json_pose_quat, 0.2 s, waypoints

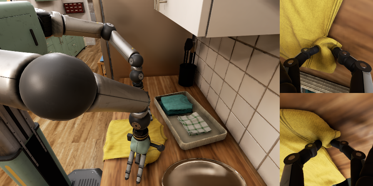R 519 -139 928, 0 1 -100, -39 -92 -1, 17, tips 0 -18 145, 23 100 131, 0 16 146, -23 102 129. L 529 139 934, 7 -25 -97, -28 93 -26, 27, tips 0 22 144, 23 -102 129, 0 -23 146, -23 -102 129. Base. Camera 524 -529 1524, 0 84 -55, 100 -3 -4
{"right": {"position": [0.519, -0.139, 0.928], "rotation": [0.004, -0.980, 0.199, 0.001], "gripper": 0.017, "thumb": [0.000, -0.018, 0.145], "index": [0.023, 0.100, 0.131], "middle": [0.000, 0.016, 0.146], "ring": [-0.023, 0.102, 0.129]}, "left": {"position": [0.529, 0.139, 0.934], "rotation": [0.017, -0.143, 0.981, -0.129], "gripper": 0.027, "thumb": [0.000, 0.022, 0.144], "index": [0.023, -0.102, 0.129], "middle": [0.000, -0.023, 0.146], "ring": [-0.023, -0.102, 0.129]}, "base": [0.000, 0.000, 0.000]}

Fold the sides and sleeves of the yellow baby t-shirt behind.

{"right": {"position": [0.518, -0.140, 0.926], "rotation": [0.002, -0.980, 0.199, 0.002], "gripper": 0.009, "thumb": [0.000, -0.014, 0.145], "index": [0.023, 0.102, 0.129], "middle": [0.000, 0.012, 0.146], "ring": [-0.023, 0.103, 0.128]}, "left": {"position": [0.522, 0.142, 0.931], "rotation": [0.013, -0.141, 0.981, -0.130], "gripper": 0.030, "thumb": [0.000, 0.025, 0.145], "index": [0.023, -0.104, 0.129], "ring": [-0.023, -0.103, 0.128]}, "base": [0.001, 0.000, 0.000]}
